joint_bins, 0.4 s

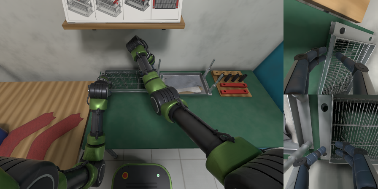R joints -22 54 51 -42 -110 -88, 708 -35 855, 0 0 -100, -14 99 0, 23, tips 0 -21 146, 12 20 147, -12 20 147. L joints -5 4 123 -13 -65 -168, 589 212 838, 37 5 -93, 92 14 37, 22, tips 0 20 145, 12 -19 146, -12 -19 146. Torso joints 479. Base. Head 0 55. Camera 107 1 1474, 57 0 -82, 0 -100 0

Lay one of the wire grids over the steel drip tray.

128 127 124 129 131 131 48 128 128 128 128 128 128 128 128 128 128 128 128 128 128 128 45 128 128 128 128 128 128 128 128 128 128 128 128 128 128 128
